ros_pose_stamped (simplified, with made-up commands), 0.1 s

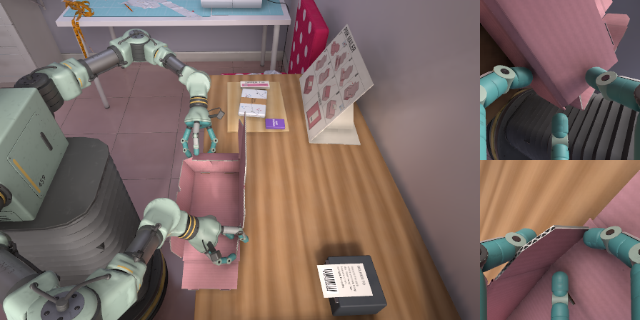R 598 -170 819, 71 5 -70, -70 0 -71, 50, tips 0 -33 147, 29 17 147, -29 17 146. L 491 135 864, -4 -82 -57, -3 -57 82, 56, tips 0 36 147, 32 -19 147, -31 -18 147. Base. Camera 581 -545 1586, 5 66 -75, 100 -6 1
right_pose: {position: {x: 0.5977, y: -0.1698, z: 0.8191}, orientation: {x: -0.659, y: 0.647, z: -0.256, w: 0.287}}
right_gripper: {position: 0.0505}
right_thumb: {thumb_x: 0.0000, thumb_y: -0.0331, thumb_z: 0.1465}
right_index: {index_x: 0.0289, index_y: 0.0167, index_z: 0.1467}
right_middle: {middle_x: -0.0287, middle_y: 0.0166, middle_z: 0.1464}
left_pose: {position: {x: 0.4905, y: 0.1346, z: 0.8639}, orientation: {x: 0.886, y: -0.023, z: -0.008, w: 0.463}}
left_gripper: {position: 0.0565}
left_thumb: {thumb_x: 0.0000, thumb_y: 0.0355, thumb_z: 0.1468}
left_index: {index_x: 0.0318, index_y: -0.0194, index_z: 0.1465}
left_middle: {middle_x: -0.0310, middle_y: -0.0181, middle_z: 0.1466}
base: {forward: 0.0000, left: 0.0000, turn_left: 0.000}

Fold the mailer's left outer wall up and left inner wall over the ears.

right_pose: {position: {x: 0.5969, y: -0.1723, z: 0.8067}, orientation: {x: -0.662, y: 0.645, z: -0.262, w: 0.278}}
right_gripper: {position: 0.0649}
right_thumb: {thumb_x: 0.0000, thumb_y: -0.0306, thumb_z: 0.1460}
right_index: {index_x: 0.0331, index_y: 0.0178, index_z: 0.1486}
right_middle: {middle_x: -0.0385, middle_y: 0.0367, middle_z: 0.1485}
left_pose: {position: {x: 0.4767, y: 0.1203, z: 0.8608}, orientation: {x: 0.896, y: 0.009, z: 0.034, w: 0.442}}
left_gripper: {position: 0.0558}
left_thumb: {thumb_x: 0.0000, thumb_y: 0.0357, thumb_z: 0.1469}
left_index: {index_x: 0.0314, index_y: -0.0176, index_z: 0.1463}
left_middle: {middle_x: -0.0312, middle_y: -0.0181, middle_z: 0.1466}
